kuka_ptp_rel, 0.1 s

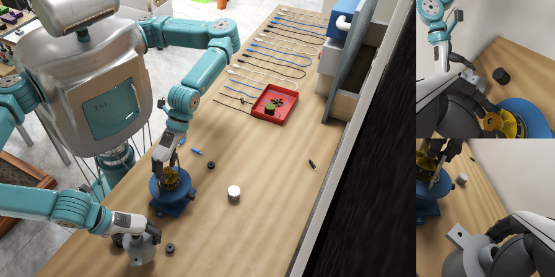R joints 101 53 -94 91 100 -51 -16, 587 -226 113, 0 0 -100, 64 77 0, 72, tips 15 4 124, 21 90 126, 4 91 125. L joints 113 21 -101 98 98 -45 2, 492 -40 152, 1 0 -100, -28 96 0, 31, tips 15 -24 124, 21 -70 125, 4 -70 125. Torso joints 230. Camera 1016 -354 920, -50 46 -73, 70 71 -3

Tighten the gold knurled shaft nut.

R: PTP_REL {A1 -0.07, A2 -0.12, A3 -0.03, A4 -0.12, A5 -0.02, A6 0.04, A7 -0.01}
R: GRIP(56.5)
L: PTP_REL {A1 0.82, A2 -0.60, A3 -0.57, A4 2.51, A5 -8.03, A6 -2.29, A7 15.01}
L: GRIP(31.5)
